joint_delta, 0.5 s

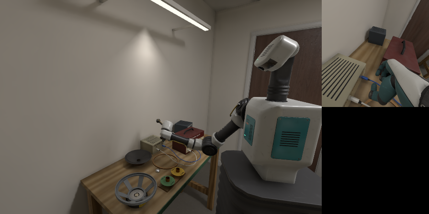R joints 25 18 78 -26 -98 115, 489 -497 111, 36 -19 -91, -50 -87 -1, 12, tips 17 28 106, 18 67 108, 6 43 74, -10 40 66, -21 39 59. Torso joints 439. Base. Camera 328 620 646, 17 -96 -22, -98 -18 0

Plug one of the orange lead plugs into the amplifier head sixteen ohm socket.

R485652633662444480501t500499500i500501500m499500500r500500499l500500500 B500500500
